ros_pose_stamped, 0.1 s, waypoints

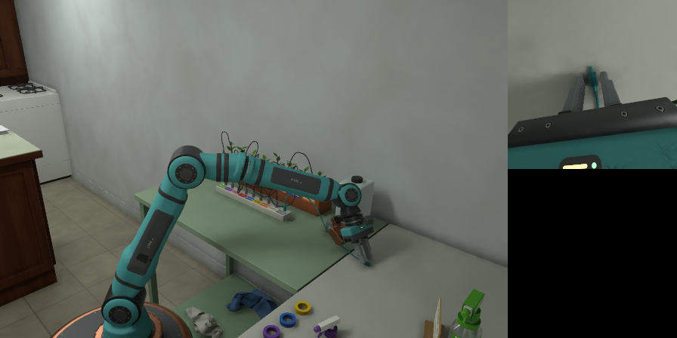R 724 -555 26, 0 -50 -87, -100 0 0, 27. Base. Camera -296 -1232 816, 57 73 -37, 79 -61 1
pose: {position: {x: 0.7240, y: -0.5549, z: 0.0263}, orientation: {x: 0.683, y: -0.683, z: 0.182, w: 0.183}}
gripper: {position: 0.0266}
base: {forward: 0.0000, left: 0.0000, turn_left: 0.000}

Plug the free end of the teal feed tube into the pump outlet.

pose: {position: {x: 0.7239, y: -0.5551, z: 0.0154}, orientation: {x: 0.686, y: -0.680, z: 0.183, w: 0.182}}
base: {forward: 0.0006, left: -0.0003, turn_left: 0.000}
